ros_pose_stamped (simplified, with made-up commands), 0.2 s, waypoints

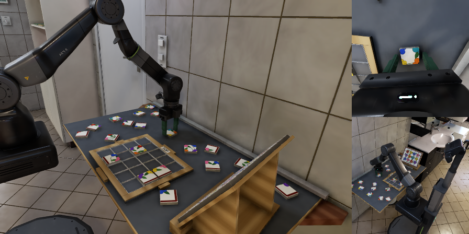R 644 -126 32, -1 0 -100, 98 20 -1, 65. Base. Camera 98 -869 500, 56 72 -40, 80 -60 4
pose: {position: {x: 0.6442, y: -0.1258, z: 0.0325}, orientation: {x: -0.631, y: -0.776, z: 0.002, w: 0.003}}
gripper: {position: 0.0654}
base: {forward: 0.0000, left: 0.0000, turn_left: 0.000}

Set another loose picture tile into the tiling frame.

pose: {position: {x: 0.6447, y: -0.1263, z: 0.0287}, orientation: {x: -0.626, y: -0.780, z: 0.002, w: 0.000}}
gripper: {position: 0.0474}
base: {forward: 0.0001, left: 0.0002, turn_left: 0.000}
